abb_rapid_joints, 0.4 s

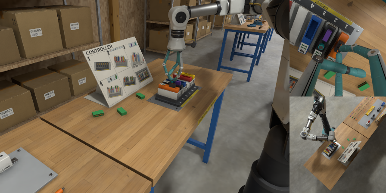R joints 55 92 -64 111 -92 82 129, 362 -446 998, -1 0 -100, 34 94 0, 37, tips 0 53 154, 9 6 201, -8 8 201. Torso joints 456. Base. Camera 288 504 1398, 20 -86 -48, -97 -24 2
MoveAbsJ [55.2,91.9,-64.0,110.6,-92.1,81.6,128.8], vmax, fine, tool0;
g_MoveTo 37.4;
Set_thumb [0.0,53.1,153.9];
Set_index [8.7,6.1,200.7];
Set_middle [-8.3,8.0,200.6];
Set_torso [455.7];
Set_base [0.0,0.0,0.0];

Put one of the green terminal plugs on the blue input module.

MoveAbsJ [57.2,86.6,-61.6,109.8,-94.2,86.3,131.6], vmax, fine, tool0;
g_MoveTo 37.3;
Set_thumb [0.0,53.4,153.5];
Set_index [8.6,6.0,200.7];
Set_middle [-8.3,8.1,200.6];
Set_base [-0.1,-0.1,0.0];
